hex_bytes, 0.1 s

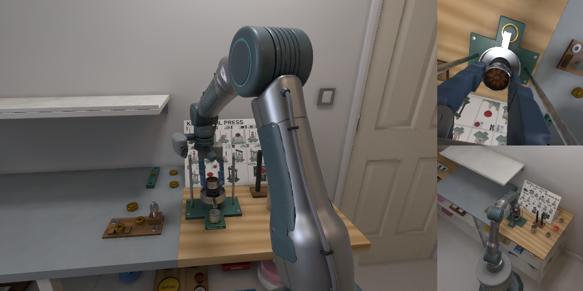R -48 404 714, 0 100 0, -100 0 -9, 46. Base. Camera 515, 0 35 94, 100 1 0

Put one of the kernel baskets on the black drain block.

80D803828800800800991800800800
